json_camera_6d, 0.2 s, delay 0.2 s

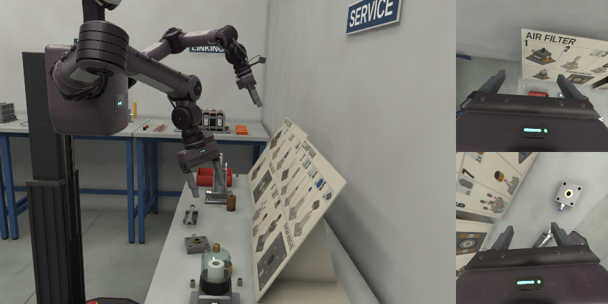R -55 100 1022, 28 95 15, -77 31 -56, 80. L 119 -200 1463, 42 88 23, 4 23 -97, 110. Base. Camera 462, 4 -97 -23
{"right": {"position": [-0.055, 0.100, 1.022], "rotation": [0.577, -0.039, -0.816, -0.768, 0.313, -0.559], "gripper": 0.080}, "left": {"position": [0.119, -0.200, 1.463], "rotation": [0.906, -0.419, -0.058, 0.043, 0.229, -0.973], "gripper": 0.110}, "base": [0.000, 0.000, 0.000]}

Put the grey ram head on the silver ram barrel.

{"right": {"position": [-0.071, 0.164, 0.952], "rotation": [0.332, -0.015, -0.943, -0.940, 0.081, -0.332], "gripper": 0.080}, "left": {"position": [0.119, -0.200, 1.463], "rotation": [0.907, -0.418, -0.058, 0.043, 0.230, -0.972], "gripper": 0.110}, "base": [0.000, 0.000, 0.000]}
